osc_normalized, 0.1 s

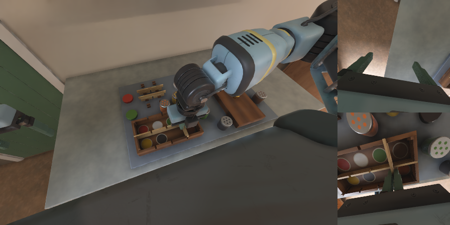R 368 -136 60, 1 0 -100, -1 -100 0, 4. L 455 337 119, -1 0 -100, 0 -100 0, 110. Base. Head -19 58. Camera 202 -22 462, 50 -17 -85, -32 -95 0

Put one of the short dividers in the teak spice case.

[0.002, 0.002, -0.005, 0.000, 0.000, 0.000, 1.00, 0.000, 0.000, 0.000, 0.000, 0.000, 0.000, -1.00, 0.000, 0.000, 0.000, 0.000, 0.000]
